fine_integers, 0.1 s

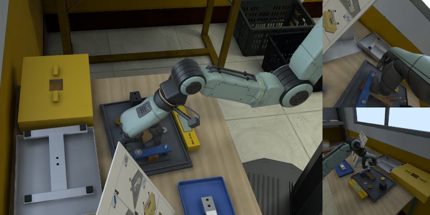R 568 292 68, 0 0 -100, 88 47 0, 17, tips 22 31 129, 23 82 131, 8 53 90, -13 48 79. Base. Camera 444 925 951, 8 -67 -74, -98 -20 8
56762,29195,6813,16219,26901,-37,1695,2193,3107,12882,2299,8168,13051,816,5256,8985,-1326,4819,7931,0,0,0

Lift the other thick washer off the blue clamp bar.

56867,29197,6102,16219,26897,-28,1740,2202,3056,12892,2292,8144,13047,818,5254,8921,-1329,4820,7913,1,-1,3
